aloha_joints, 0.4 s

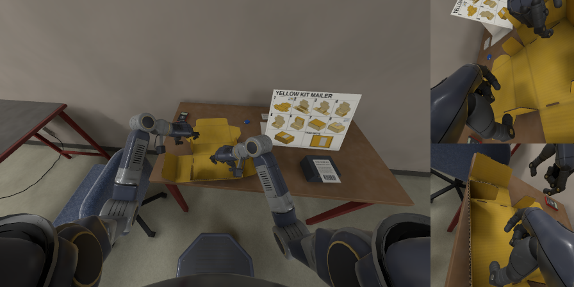R joints 13 18 -31 102 33 -88 -36, 432 -34 87, 0 -1 -100, 46 89 -1, 38, tips 15 10 115, 15 83 114, 7 43 74, -10 41 65, -21 39 59. L joints 30 35 -35 87 53 -82 -60, 547 129 129, 25 -4 -97, -33 94 -13, 30, tips 16 -16 111, 15 -78 113, 6 -44 74, -10 -40 66, -21 -39 59. Torso joints 610. Base. Head 0 52. Camera 109 1 665, 62 0 -78, 0 -100 0
[0.521, 0.608, -0.606, 1.519, 0.931, -1.427, -1.048, 0.32, 0.016, -0.016, 0.111, 0.015, -0.078, 0.113, 0.006, -0.044, 0.074, -0.010, -0.040, 0.066, -0.021, -0.039, 0.059, 0.225, 0.313, -0.533, 1.787, 0.581, -1.541, -0.632, 0.39, 0.015, 0.010, 0.115, 0.015, 0.083, 0.114, 0.007, 0.043, 0.074, -0.010, 0.041, 0.065, -0.021, 0.039, 0.059, 0.610, 0.000, 0.000, 0.000, -0.001, 0.899]

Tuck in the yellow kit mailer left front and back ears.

[0.392, 0.858, -0.570, 1.027, 1.120, -1.331, -1.488, 0.24, 0.016, -0.021, 0.107, 0.016, -0.073, 0.108, 0.006, -0.044, 0.075, -0.010, -0.040, 0.067, -0.021, -0.040, 0.060, 0.188, 0.460, -0.548, 1.553, 0.762, -1.541, -0.871, 0.48, 0.015, 0.005, 0.123, 0.015, 0.089, 0.125, 0.007, 0.043, 0.074, -0.010, 0.040, 0.066, -0.021, 0.039, 0.060, 0.610, 0.000, 0.000, 0.000, -0.001, 0.899]
